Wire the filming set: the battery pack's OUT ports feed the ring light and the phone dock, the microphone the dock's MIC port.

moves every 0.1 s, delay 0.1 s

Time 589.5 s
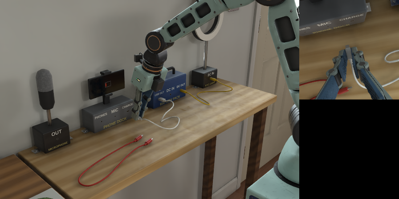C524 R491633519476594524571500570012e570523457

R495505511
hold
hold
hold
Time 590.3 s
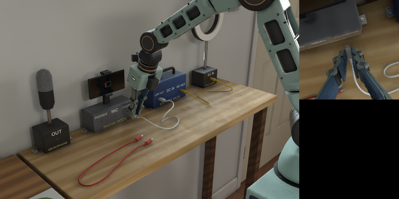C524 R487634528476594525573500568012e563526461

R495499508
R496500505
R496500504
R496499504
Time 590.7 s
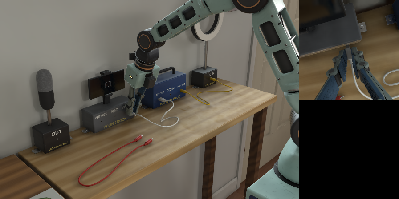C524 R485634531476594525573500568012e561527463

R495500506
R493500507
R491501508
R490501508
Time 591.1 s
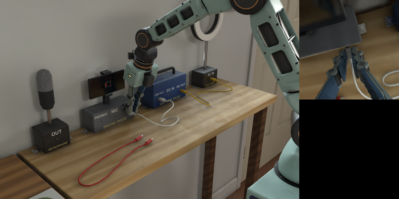C524 R484634532477594524573500568012e560528464

R492501507
R493500506
R497500502
R500501499
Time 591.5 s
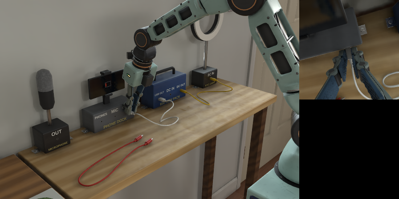C524 R484634532478595524573500568012e559529465

R500500499
R500500499
hold
hold
R500500499500500500514
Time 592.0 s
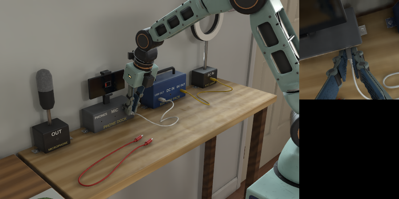C524 R484634532476594525573500568012e560528464

hold
hold
hold
R503495497
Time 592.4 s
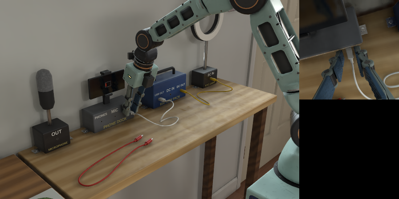C524 R484634532476594525573500568026e560528463

R509485489
R511479481500508500500
R508479475500522500500
R504486473500531499500e497499471
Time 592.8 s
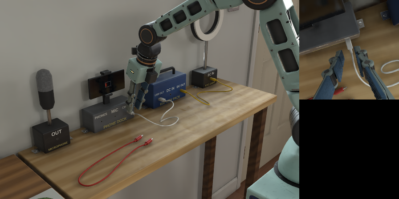C524 R487627526478594527579501562026e565525459

R502492475500535499500
R501496476500537499500
R502499476500538499500
R502501475500538499500
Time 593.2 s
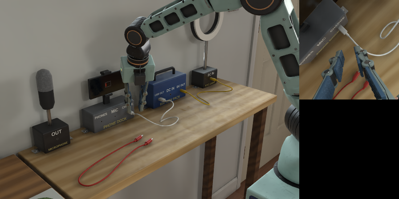C524 R488624515495594534599500514026e562526449

R502502476500537500500
R502504477500534500500
R502506479500531499500
R502507481500524499500
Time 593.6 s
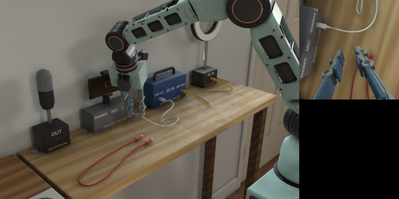C524 R489625505513594532592500462026e553530442

R502509481500514500500
R502507485500506500500
hold
hold
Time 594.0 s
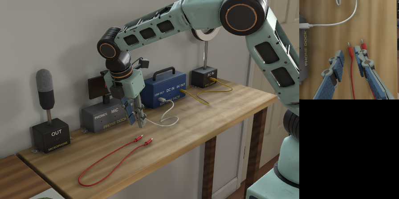C524 R489628498519594529583500445026e549534438

hold
hold
R500515500500501500496
R500530500
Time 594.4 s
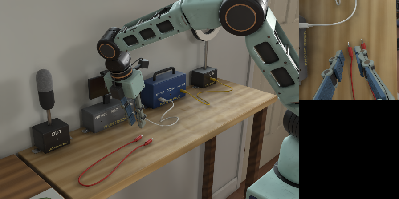C524 R489629498519594529583500445026e549534438

R499532500
R500524500
R500515500
R500509500
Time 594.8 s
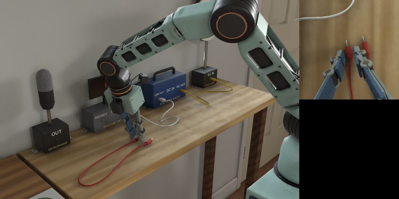C524 R489641498520594529583500444022e544537438

R500505500
R500504500500500500490
R500504500500500500490
R500504500500500500490
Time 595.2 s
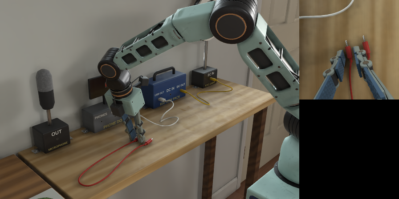C524 R489642498519594529583500444020e544538437

R501504500499500500492
R500503500499500500494
R500503500500500500494
R500503500500500500494
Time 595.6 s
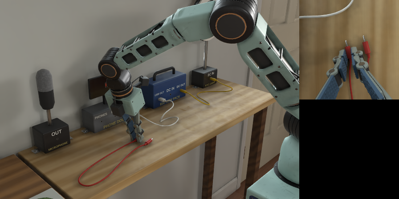C524 R489642498519594528583500444011e544538438

hold
hold
R496492497500499500500
R490480492500497500500
R481472486500486500500
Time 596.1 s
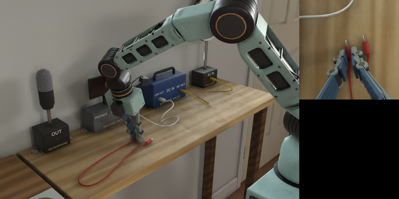C524 R488641497519594528583500445011e544537438

R473473481500475499500
R468480477500468500500
R467488476500467500500
R468494477500467500500
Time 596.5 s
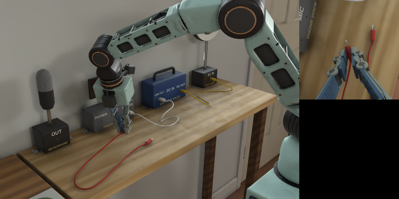C524 R477630490509594533597500474011e548535436

R468498477500467500500
R466500476500466501500
R466501475499466501500
R467504476499466501500
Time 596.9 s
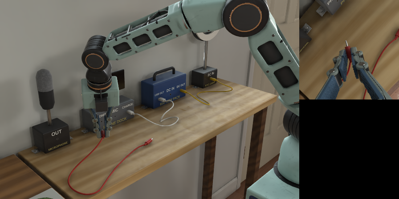C524 R463629480493594534597499524011e549534436

R467506478500468501500
R465509482500475501500
R464512489499484500500
R472512500499492500500
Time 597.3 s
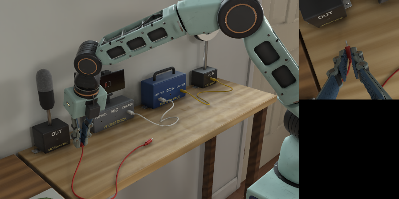C524 R448631471478594527577499564011e545537439

R482509508e486512503
R492504508
hold
hold
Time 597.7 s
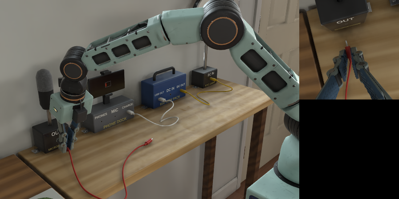C524 R439635473477594524572500570011e538542441

hold
R497499508
R493498516
R492499517
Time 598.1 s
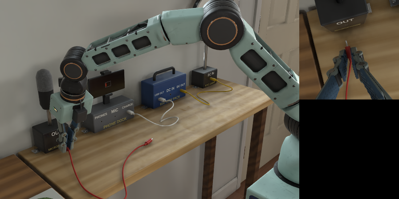C524 R438635475477594525572500569011e537543442

R494500512500499501500
R495499508
R496499506
R496500504
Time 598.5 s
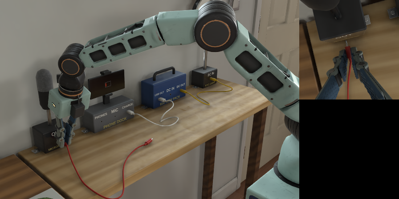C524 R436634480476594524571500570011e536544444

R496500504
R496500504
R496500504
R497500504
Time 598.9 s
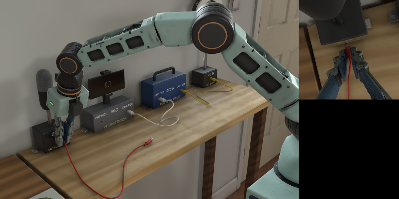C524 R435634481476594524571500570011e534546445

R497500503
hold
hold
R496500504
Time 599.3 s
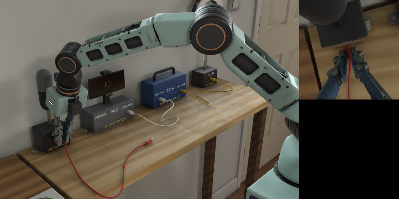C524 R434634482476594524572500570011e534547446

R494500507
R492500509
R490500510
hold
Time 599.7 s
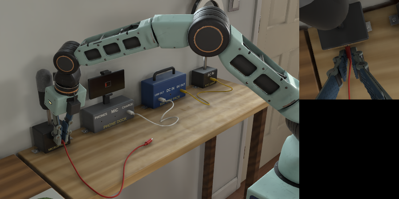C524 R433634483477594524571500570011e532548447

hold
R497500503
R501500499
R502500499
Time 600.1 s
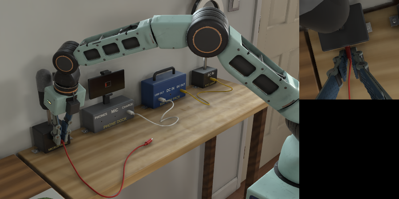C524 R433634483476594524572500570011e532548447

hold
hold
R501500500500501499515
hold
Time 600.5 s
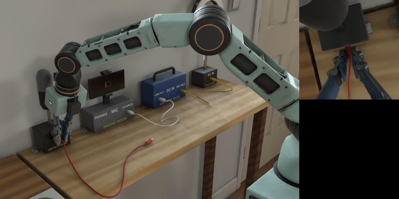C524 R433634483475594524571500570011e533547446

hold
R500500499
R501498499
R506489497
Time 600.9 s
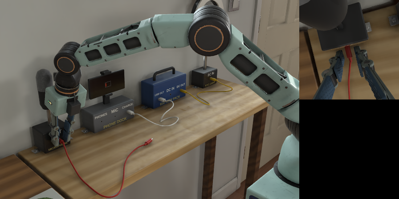C524 R433634483476594525572500569026e533547446

R514480495500501500500
R528477499500510500500
R541481505500520500500
R546488509500528500500
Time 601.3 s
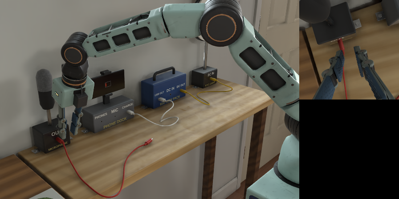C524 R444626482479594528581501558026e542539443

R545494510500533499500
R542498510500534499500
R543499511500534499500
R544499511500534499500
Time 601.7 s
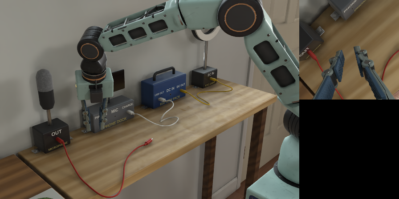C524 R461624486492594533598501520026e547535439

R543500510500534499500
R543502509500534499500
R543504509500533498500
R541507509500528498500
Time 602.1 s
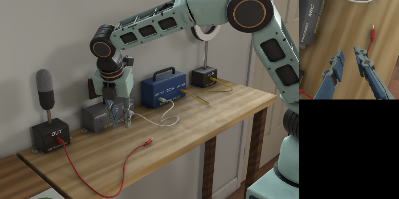C524 R480624489509594532595501469026e551532436

R538509507500522499500
R531508506500512500500
R523506505
R512503503500500499500
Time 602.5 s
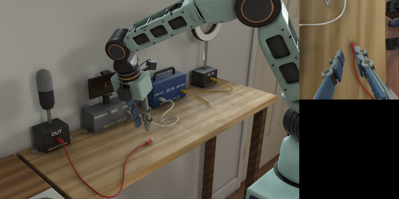C524 R495628492518594529584501445026e556529437

hold
R500500500
hold
R500502499500500500496
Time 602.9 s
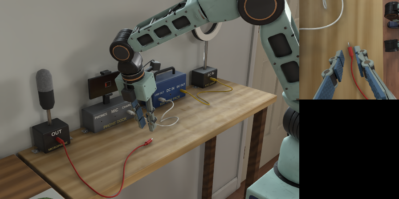C524 R497628493519594529584500445026e557528437

R500515499e493505495
R500528499
R499530500
R500523500
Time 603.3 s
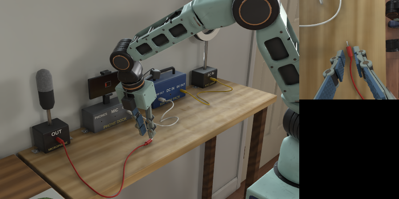C524 R497636492519594529584500445022e554530436

R500516500
R500509500
R500505500
R500503500500500500490
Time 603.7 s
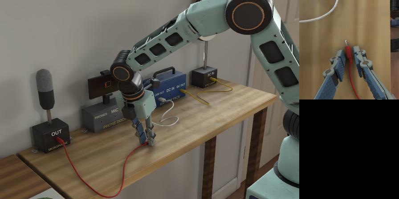C524 R497642492519594529584500445022e551532435

R500503500500500500490
R500503500500500500490
R501502500500500500493
R500502500500500500494
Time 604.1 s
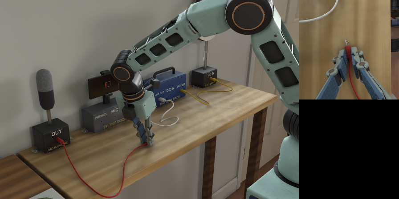C524 R497642492518594529584500445012e551532435

R500502500500500500494
R500502500500500499494
hold
hold
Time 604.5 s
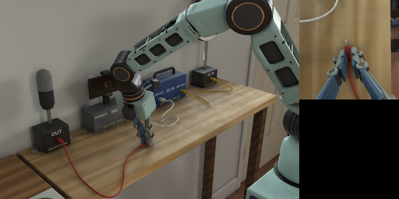C524 R497642492519594529584500445011e551533435

R498490502500498500500
R496479504500493500500
R493476507500482500500
R490481510500471500500
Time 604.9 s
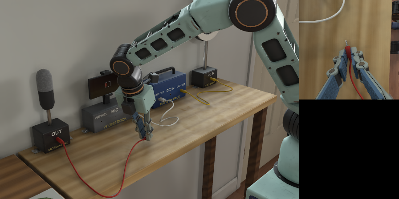C524 R496636493516594530588500452011e553531436

R487488512500465500500
R486493514500464500500
R486497514499464500500
R485499514499464501500
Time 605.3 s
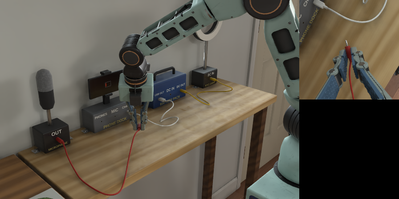C524 R490632499500594535600499502011e561526440

R485501514500464501500
R486502514500465500500
R487502514500468500500
R487503514500473501500
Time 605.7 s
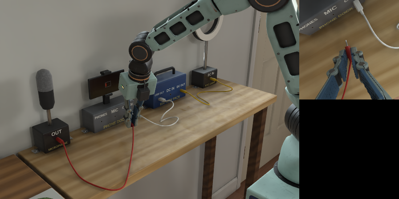C524 R484632505483594529585499552011e564524448

R488506515500483501500
R490508515500493500500
R494506509500498500500
R498502503
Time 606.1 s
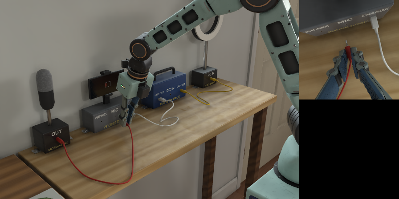C524 R480635512477594525572500569011e562526454

hold
hold
R498499507499499500500
R495498513499498500500
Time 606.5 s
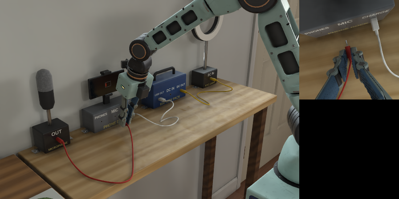C524 R479635513476594525572500569011e561526455

R494498514
R494499511
R495500508
R496500506
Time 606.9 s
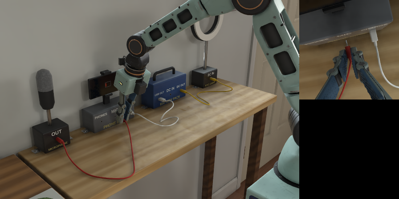C524 R477634518476594524571500570011e559528458

R496499504
R496500504
R496500504
R496500504
